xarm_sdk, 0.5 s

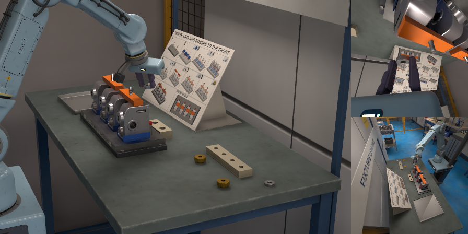R 572 207 204, 30 25 -92, -67 75 -1, 26. Base. Camera -62 -1403 707, 40 86 -33, 91 -42 0
arm.set_servo_cartesian([571.7, 206.8, 204.1, -179.3, 23.1, -138.0])
arm.set_gripper_position(307)
base.move(0.0, 0.0, 0.0)

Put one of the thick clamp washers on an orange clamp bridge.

arm.set_servo_cartesian([532.8, 251.3, 224.2, -179.6, 22.9, -135.4])
arm.set_gripper_position(0)
